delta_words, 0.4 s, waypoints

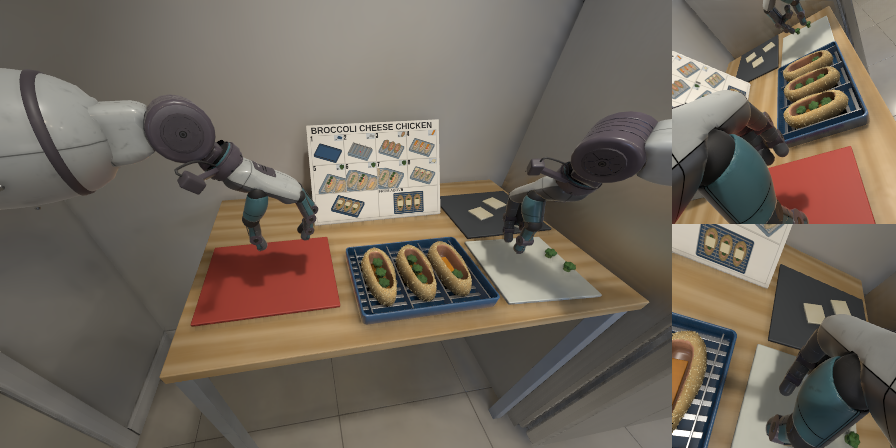R 412 395 447, -5 97 -24, 16 24 96, 14, tips 22 34 154, 23 82 155, 9 54 93. L -106 339 395, -1 100 -1, -90 -1 -43, 67, tips 22 -14 153, 30 -101 155, 6 -102 155. Base. Camera 1368, 0 62 79, 100 0 0

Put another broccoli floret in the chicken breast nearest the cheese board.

R right 159 down 28 away 49 tipaway 13 cw 21 tipright 6 close 1t500500500i500500500m500500500 L right 0 tipaway 0 open 1t500500500i500500500m500499500 B500500500
